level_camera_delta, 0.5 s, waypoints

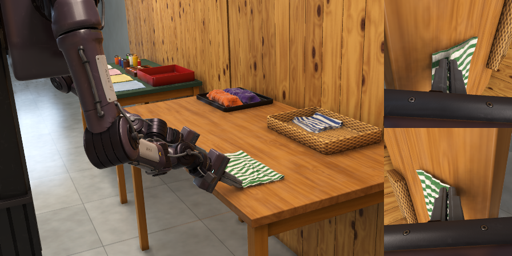R 94 563 1224, 75 58 33, -53 82 -23, 2. L 14 563 1448, 75 58 33, 53 -82 23, 3. Base. Camera 588, -2 30 95, 100 6 0

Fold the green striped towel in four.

R501501500500500500508 L499500500500500500515 B500500500
